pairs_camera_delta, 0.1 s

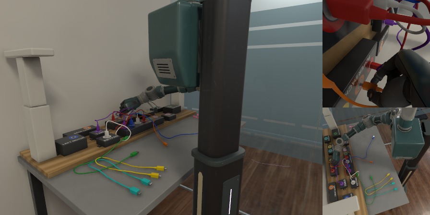R -240 38 1193, -73 44 52, -46 24 -85, 1, tips 15 36 123, 17 58 125, 7 45 64, -10 43 57, -22 41 52. Base. Camera 402, -1 -97 -23

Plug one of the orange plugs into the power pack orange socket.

position x=+3 y=+8 z=+5 rotation rx=-0.5 ry=-4.8 rz=-1.4 grip=-1 thumb thumb_x=+5 thumb_y=+33 thumb_z=-17 index index_x=+6 index_y=-34 index_z=-19 middle middle_x=+0 middle_y=+0 middle_z=+0 ring ring_x=+0 ring_y=+0 ring_z=+0 little little_x=+0 little_y=+0 little_z=+0 | base forward=+0 left=+0 turn_left=+0.0
